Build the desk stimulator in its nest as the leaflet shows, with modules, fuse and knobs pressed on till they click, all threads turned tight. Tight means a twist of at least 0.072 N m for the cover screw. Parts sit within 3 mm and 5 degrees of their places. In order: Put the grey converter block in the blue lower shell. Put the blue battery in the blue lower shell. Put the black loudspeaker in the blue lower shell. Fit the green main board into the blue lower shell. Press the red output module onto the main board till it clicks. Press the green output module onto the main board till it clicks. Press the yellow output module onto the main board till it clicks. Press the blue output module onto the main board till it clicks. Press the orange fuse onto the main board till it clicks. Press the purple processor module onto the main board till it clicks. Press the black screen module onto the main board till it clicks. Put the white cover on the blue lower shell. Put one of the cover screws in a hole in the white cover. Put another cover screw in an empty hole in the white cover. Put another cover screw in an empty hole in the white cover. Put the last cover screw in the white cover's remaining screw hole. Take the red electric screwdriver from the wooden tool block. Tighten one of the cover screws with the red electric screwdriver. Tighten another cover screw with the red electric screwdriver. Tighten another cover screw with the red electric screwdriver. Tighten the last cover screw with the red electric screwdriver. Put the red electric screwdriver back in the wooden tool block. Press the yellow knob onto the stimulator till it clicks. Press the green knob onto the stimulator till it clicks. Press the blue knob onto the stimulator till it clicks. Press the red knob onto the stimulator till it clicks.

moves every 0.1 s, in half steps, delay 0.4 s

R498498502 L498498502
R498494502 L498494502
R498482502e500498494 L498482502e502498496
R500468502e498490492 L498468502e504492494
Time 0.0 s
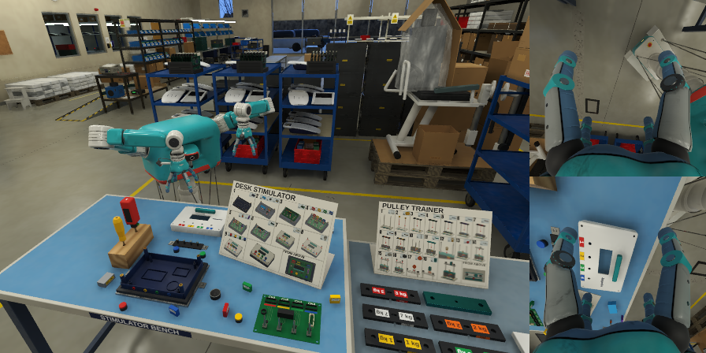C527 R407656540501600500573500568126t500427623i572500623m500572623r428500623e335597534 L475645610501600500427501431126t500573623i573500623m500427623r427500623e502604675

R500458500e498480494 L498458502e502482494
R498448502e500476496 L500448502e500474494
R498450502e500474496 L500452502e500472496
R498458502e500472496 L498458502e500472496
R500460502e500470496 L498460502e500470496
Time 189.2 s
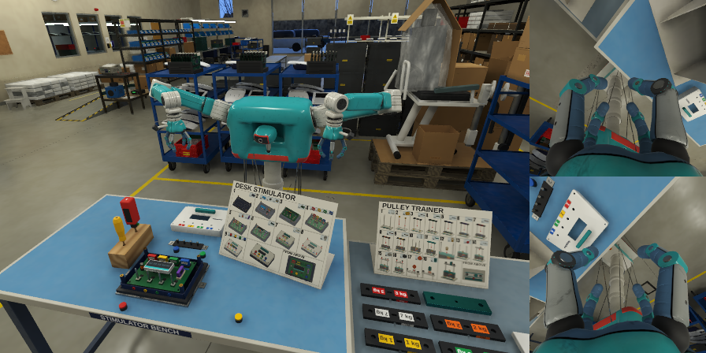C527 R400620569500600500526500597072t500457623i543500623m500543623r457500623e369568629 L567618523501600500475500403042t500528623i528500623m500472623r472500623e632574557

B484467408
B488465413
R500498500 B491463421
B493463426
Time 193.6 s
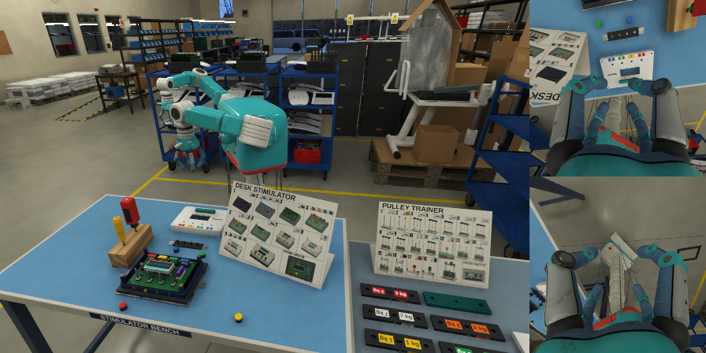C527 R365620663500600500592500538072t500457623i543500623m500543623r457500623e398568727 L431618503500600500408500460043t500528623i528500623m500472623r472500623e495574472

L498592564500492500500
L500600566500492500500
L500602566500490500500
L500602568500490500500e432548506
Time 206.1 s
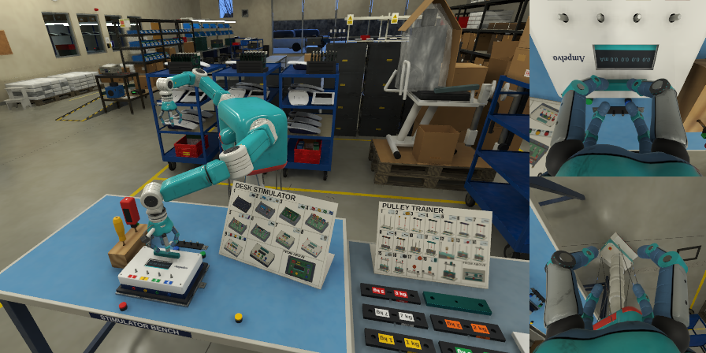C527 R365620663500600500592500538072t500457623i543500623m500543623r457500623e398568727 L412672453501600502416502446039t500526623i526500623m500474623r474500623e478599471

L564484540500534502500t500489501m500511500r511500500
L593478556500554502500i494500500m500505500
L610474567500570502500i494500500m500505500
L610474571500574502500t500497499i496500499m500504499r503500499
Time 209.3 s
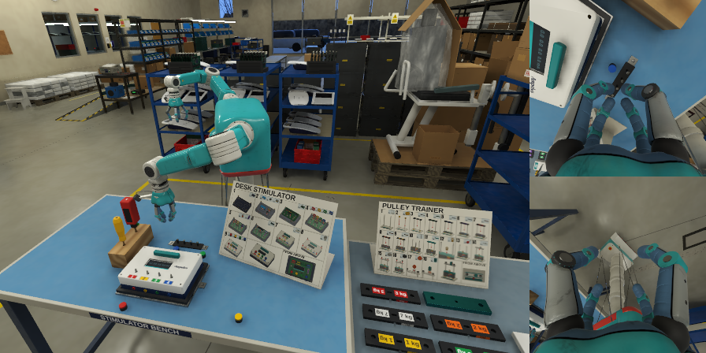C527 R369620685500600500599500515072t500457623i543500623m500543623r457500623e417568739 L406662483500600500411500546017t500516623i515500624m500485623r484500623e470583462

L561566518500554500500
L569568518498562500500
L563560518500552500500
L545546513500534500500
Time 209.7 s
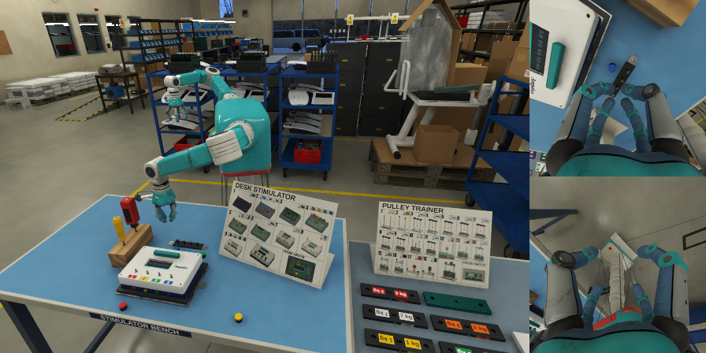C527 R369620685500600500599500515072t500457623i543500623m500543623r457500623e416568739 L408664484500600500414500550017t500516623i515500624m500485623r484500623e471583462

L522532505500516500500
L508520502
L500508500
L500502500
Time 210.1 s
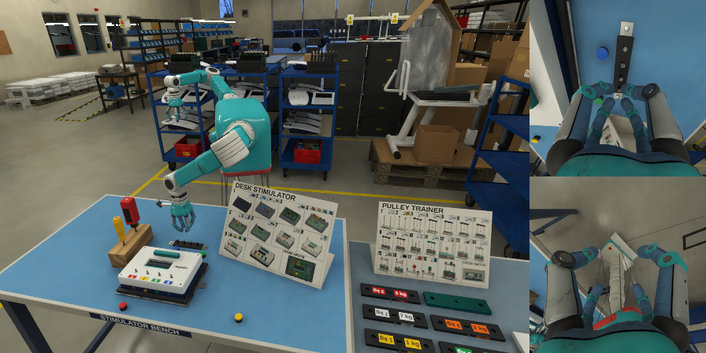C527 R369620685500600500599500515072t500457623i543500623m500543623r457500623e416568739 L422679488500600500441500580017t500516623i515500624m500485623r484500623e475585462

hold
hold
L500498500
hold
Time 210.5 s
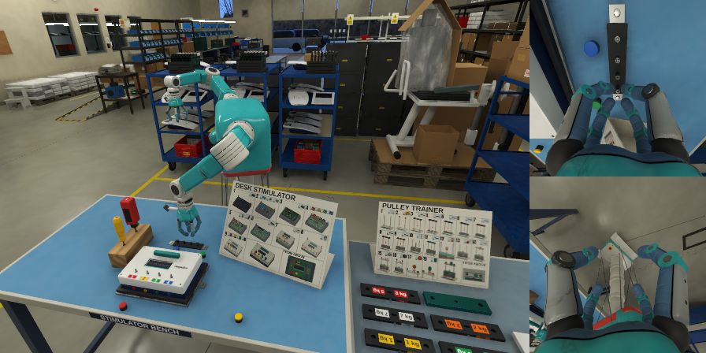C527 R369620685500600500599500515072t500457623i543500623m500543623r457500623e417568739 L425684488501600500447500585017t500516623i515500624m500485623r484500623e475586462

hold
hold
hold
L496520502
L492544503
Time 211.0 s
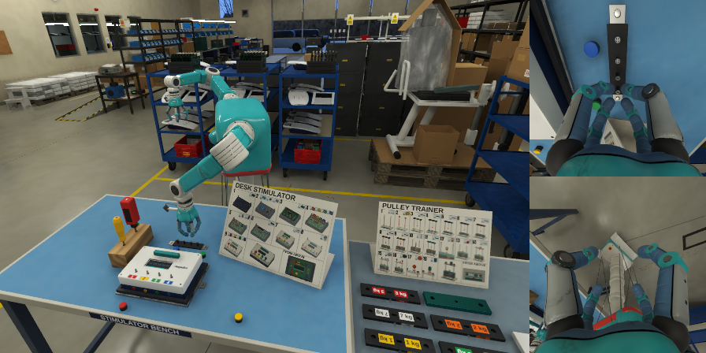C527 R369620685500600500599500515072t500457623i543500623m500543623r457500623e417568739 L425684488501600500446500584017t500516623i515500624m500485623r484500623e474587462

L494548502500502500500
L496538500
L500522502
L502508500
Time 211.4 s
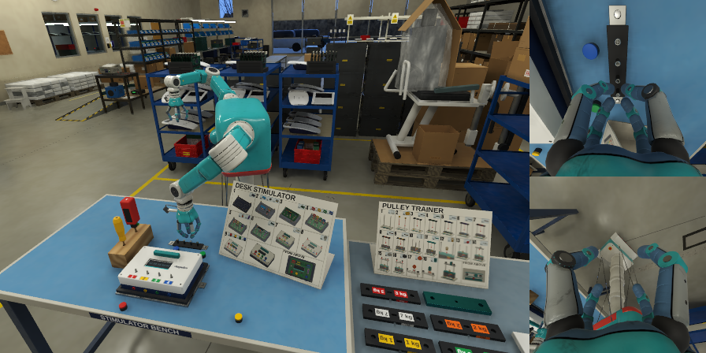C527 R369620685500600500599500515072t500457623i543500623m500543623r457500623e417568739 L424687489501600500446500584017t500516623i515500624m500485623r484500623e473588461

L502502500
hold
hold
hold
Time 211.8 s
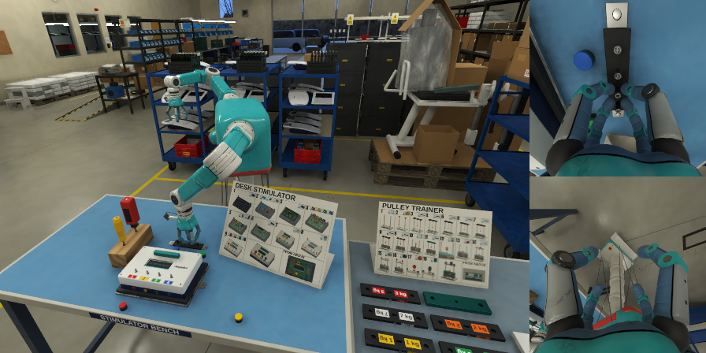C527 R369620685500600500599500515072t500457623i543500623m500543623r457500623e417568739 L423695489501600500447500585017t500516623i515500624m500485623r484500623e469594461

Lt500495500i494500500m500506500r505500500
hold
Lt500495500i494500499r505500500
Lt500495500i493500499m500506499r505500500
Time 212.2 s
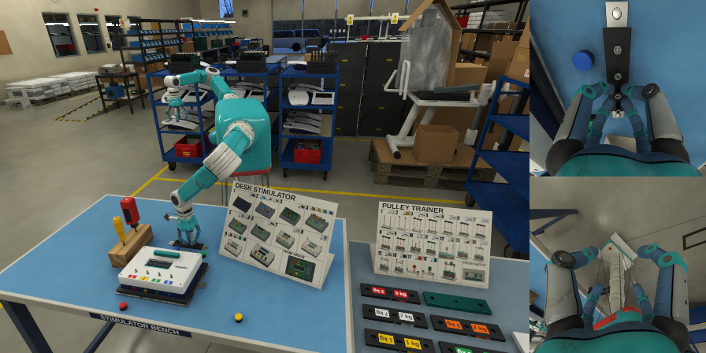C527 R369620685500600500599500515072t500457623i543500623m500543623r457500623e417568739 L423695489501600500447500585017t500516623i515500624m500485623r484500623e468594461

Lt500495500i494500499m500506499r505500500
Lt500499500i498500499m500503499r502500499
Lt500497497i495500496m500506496r505500496
Lt500497497m500506496
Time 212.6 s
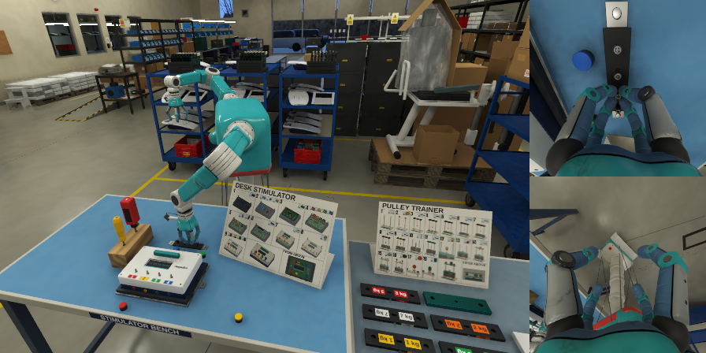C527 R369620685500600500599500515072t500457623i543500623m500543623r457500623e417568739 L423695489501600500447500585008t500511623i510500624m500490624r489500623e469594461

L502498500i495500497m500505497r505500497
Li496500498m500504498
hold
hold
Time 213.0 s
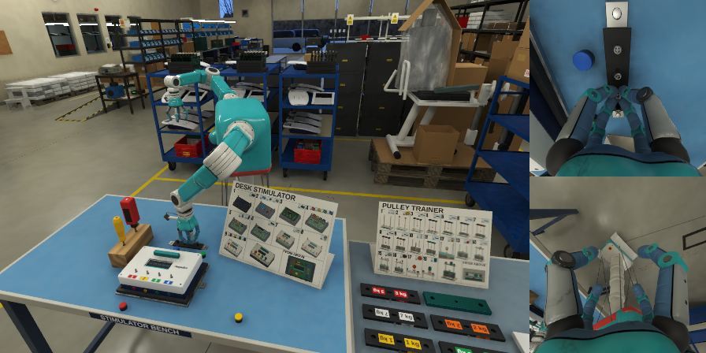C527 R369620685500600500599500515072t500457623i543500623m500543623r457500623e417568739 L423695489500600500447500585006t500510623i509500623m500491623r490500623e469594461

L502492500
L502486500
L500478500
L502472498500498500500
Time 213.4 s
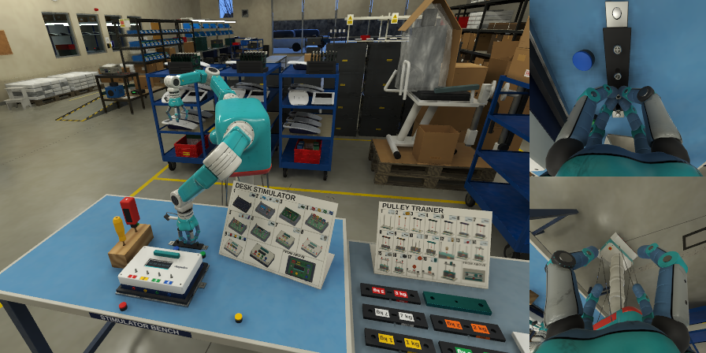C527 R369620685500600500599500515072t500457623i543500623m500543623r457500623e417568739 L423695489500600500447500585006t500510623i509500623m500491623r490500623e469594461

L509464483500494500500
L518456465500486500500
L530452444500466500500
L539454426500446500500
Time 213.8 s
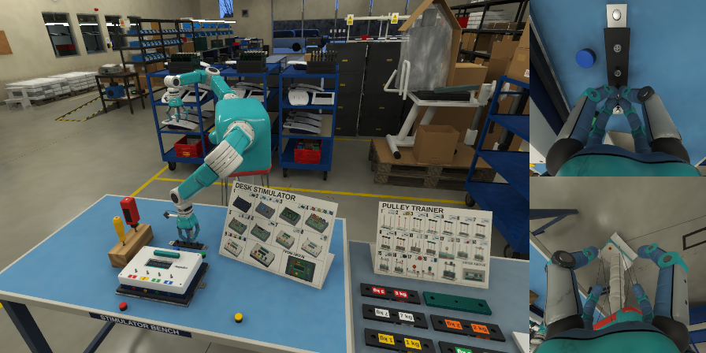C527 R369620685500600500599500515072t500457623i543500623m500543623r457500623e417568739 L423692489501600500447500585006t500510623i509500623m500491623r490500623e470592461

L541458416500436500500
L541460414500434500500
L541464418500438500500
L539470426500444500500
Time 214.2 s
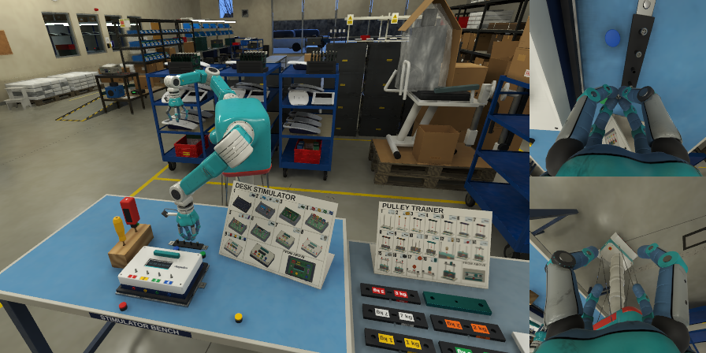C527 R369620685500600500599500515072t500457623i543500623m500543623r457500623e417568739 L428683479501600500432500573006t500510623i509500623m500491623r490500623e478584462

L532482442500464498500e523492509
L523496457500484498500
L511506477
L504512492
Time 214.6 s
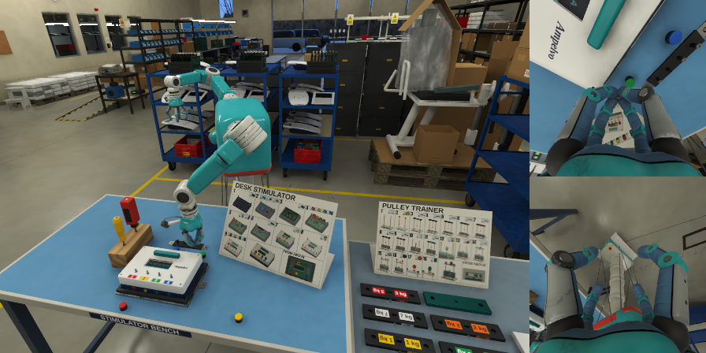C527 R369620685500600500599500515072t500457623i543500623m500543623r457500623e417568739 L436675461500600500406500534006t500510623i509500623m500491623r490500623e489575467

L500510500
Li497501499r505501498
L502500502
hold
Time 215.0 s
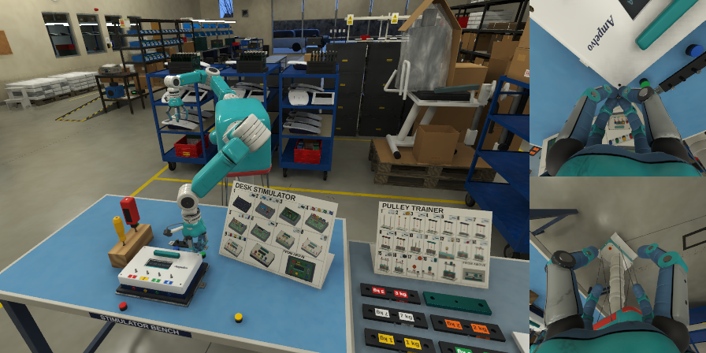C527 R369620685500600500599500515072t500457623i543500623m500543623r457500623e417569739 L440675454501600501402501522006t500510623i509500623m500491623r490500623e492574468

L500498500i496501498r504501498
hold
hold
hold
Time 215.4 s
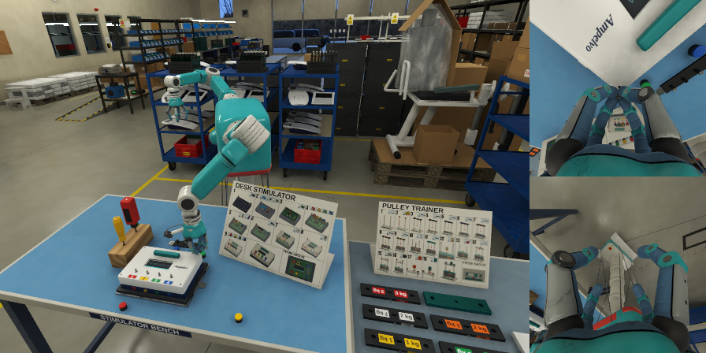C527 R369620685500600500599500515072t500457623i543500623m500543623r457500623e417569739 L440676454501600501402501522006t500510623i509500623m500491623r490500623e491575468

Li496501498r505501498
Li496501498r505501498
Li496501498r505501498
Lt500496498i496501498m499503498r505501497
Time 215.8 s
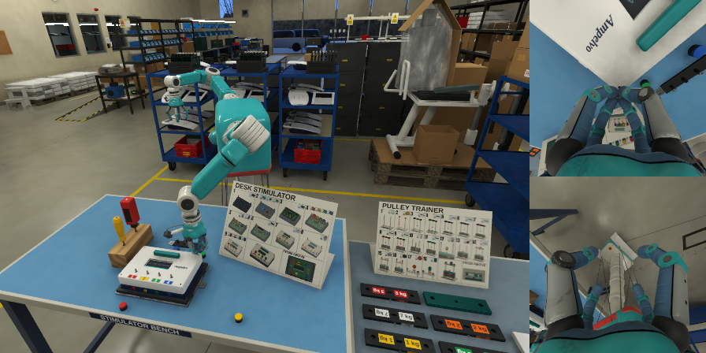C527 R369620685500600500599500515072t500457623i543500623m500543623r457500623e417569739 L440676454501600501402501522006t500510623i509500623m500491623r490500623e491575467

Li497501498r505501497
L500502502i497501498r505501497
L500506504i496501498r504501498
L500506502i496501498r504501498
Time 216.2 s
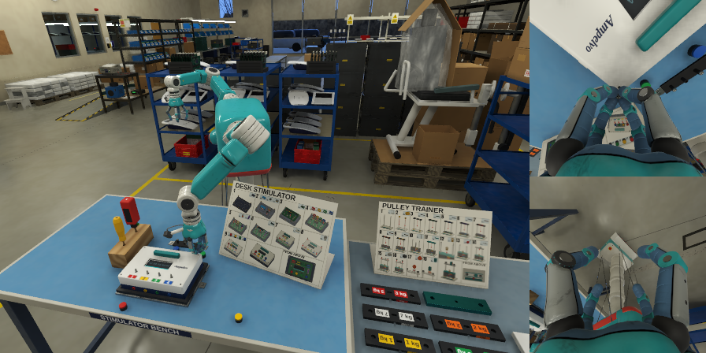C527 R369620685500600500599500515072t500457623i543500623m500543623r457500623e417569739 L440676454501600501402501522006t500510623i509500623m500491623r490500623e491575467

L500506500i496501498r504501498
L502506500i496501498r505501498
Li496501499r505501498
L500500500i496501499r505501498
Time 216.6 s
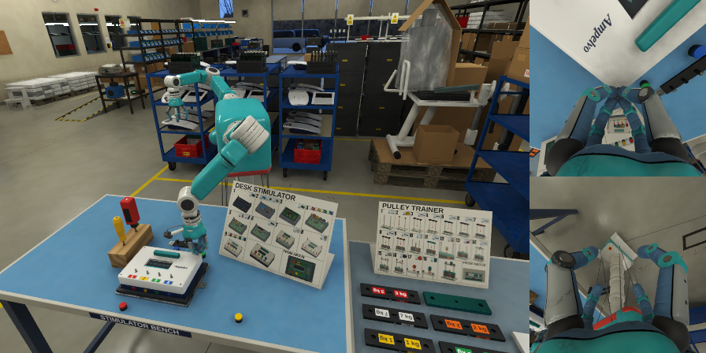C527 R369620685500600500599500515072t500457623i543500623m500543623r457500623e417569739 L440677454501600501402501522006t500510623i509500623m500491623r490500623e490575467

L500500502i496501499r505501498
L502502502i496501498r505501498
Li496501498r505501498
L502500500i496501498r505501498
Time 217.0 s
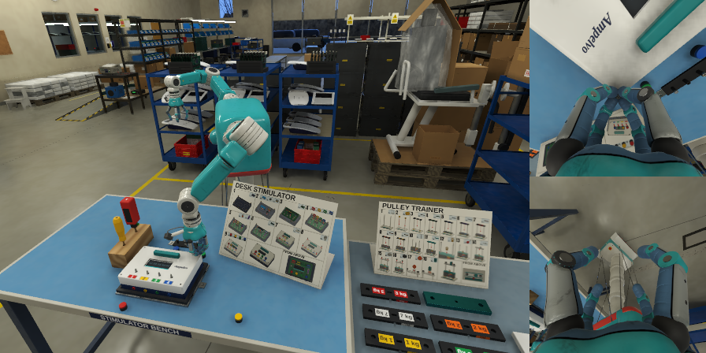C527 R369620685500600500599500515072t500457623i543500623m500543623r457500623e417569739 L440679454501600501402501522006t500510623i509500623m500491623r490500623e490576467

L502502500i496501498r505501498
L502502500i496501498r505501497
L502502500i496501498r505501497
L502502500i496501498m499503499r505501497
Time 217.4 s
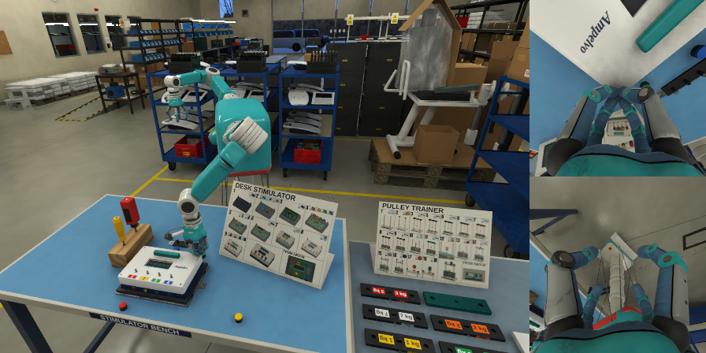C527 R369620685500600500599500515072t500457623i543500623m500543623r457500623e417569739 L440679454501600501402501522006t500510623i509500623m500491623r490500623e489576467

L500502500i496501498r505501498
L500504500i496501498r505501498
L502498500i496501498r505501498
Li497501499r505501498
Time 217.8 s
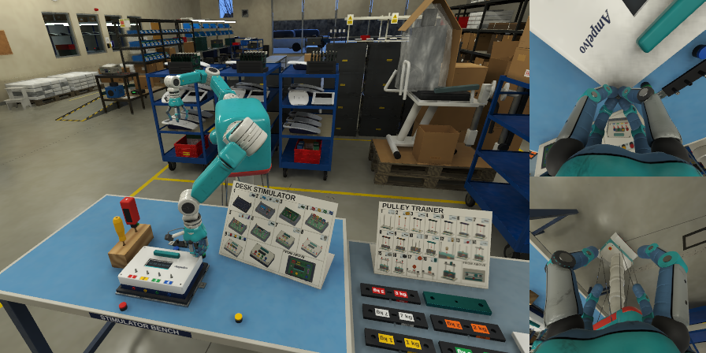C527 R369620685500600500599500515072t500457623i543500623m500543623r457500623e417569739 L440680454501600501402501522006t500510623i509500623m500491623r490500623e489576466

Li496501498r505501497
Li497501498r505501497
Li496501498r505501497
Li496501498m499503499r505501498
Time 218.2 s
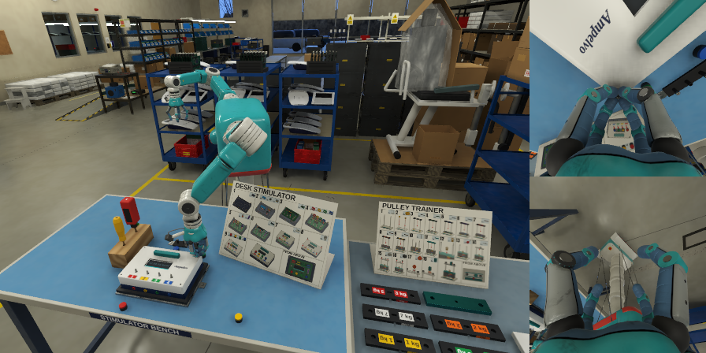C527 R369620685500600500599500515072t500457623i543500623m500543623r457500623e417569739 L440680454501600500402501522006t500510623i509500623m500491623r490500623e489576466

Lt500498499i497501499m500502499r503501499
Lt500499500i499500500m500501500r501500500
Lt500501500i501500500m500499500r499500500
Lt500502500i503500500m500497500r498500500
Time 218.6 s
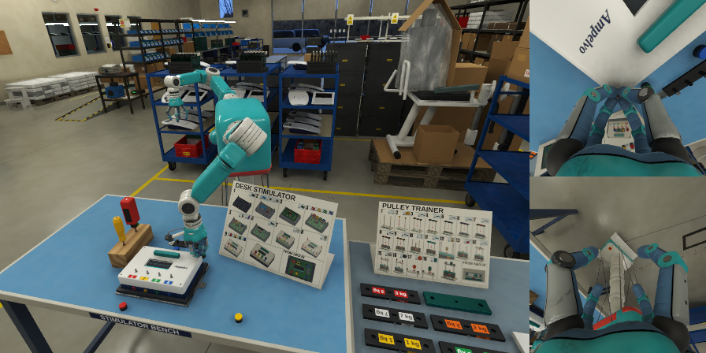C527 R369620685500600500599500515072t500457623i543500623m500543623r457500623e417569739 L440680454501600501402501522006t500510623i509500623m500491623r490500623e489576466

Lt500504500i504500500m500496500r496500500
Li504500500m500496500
Lt500503500m500497500r498500500
hold
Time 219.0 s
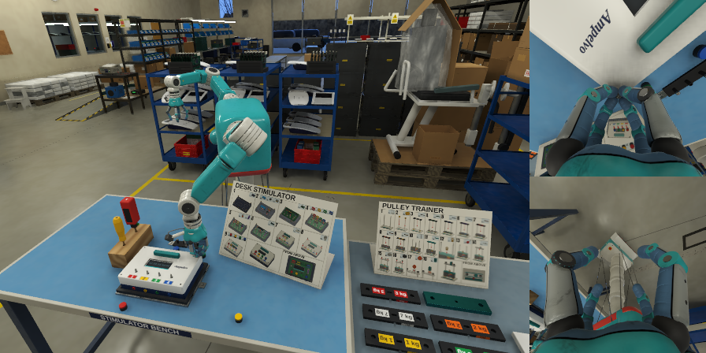C527 R369620685500600500599500515072t500457623i543500623m500543623r457500623e417569739 L440680454501600501402501522007t500511623i509500623m500490623r489500623e489576466

L496490506
L487466521500504502500
L473452540500518502500i502500500m500498500
L460468562500544500500m500499500r499500500
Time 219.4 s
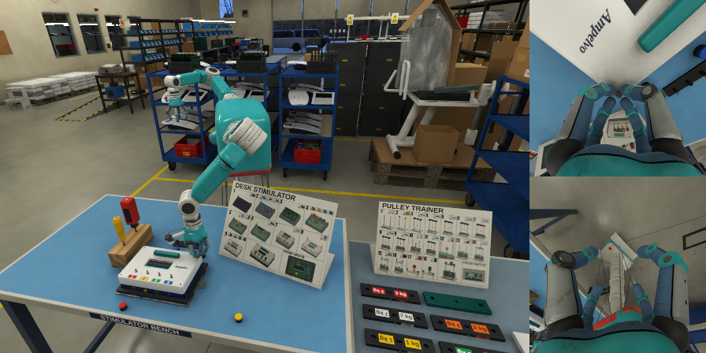C527 R369620685500600500599500515072t500457623i543500623m500543623r457500623e417569739 L440680454501600501402501522015t500515623i513500623m500487623r486500623e489576466

L447492577500568500500m500499500
L443508581500578502500
L443514581500578502500
L447518581500578500500
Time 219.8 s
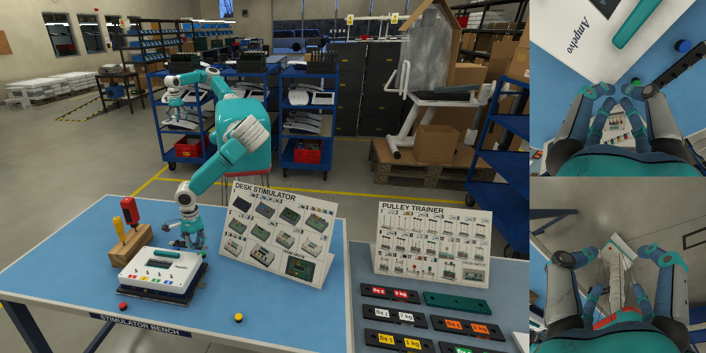C527 R369620685500600500599500515072t500457623i543500623m500543623r457500623e417569739 L436674460500600500405500532017t500515623i514500623m500485623r486500623e491574468

L449520577500572500500
L456518565500552502500
L467514548500532502500
L484514525500516500500
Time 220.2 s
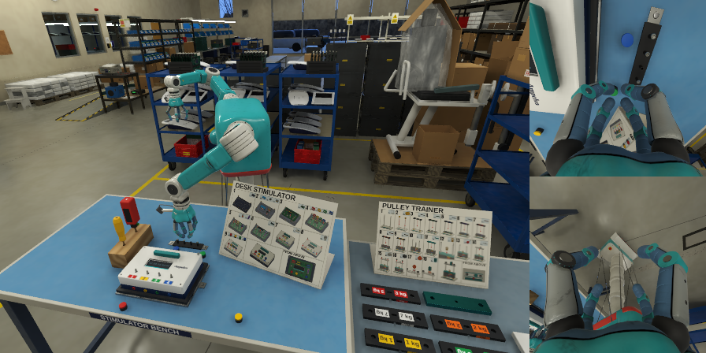C527 R369620685500600500599500515072t500457623i543500623m500543623r457500623e417569739 L424676478500600500438500579017t500515623i515500623m500485623r485500623e482580464

L498512508
L502508500
L502504500
hold
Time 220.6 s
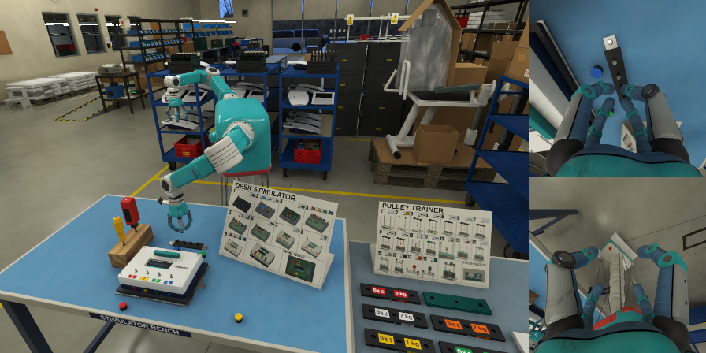C527 R369620685500600500599500515072t500457623i543500623m500543623r457500623e417569739 L415680491500600500470500595017t500515623i515500623m500485623r485500623e470588461

hold
hold
hold
hold
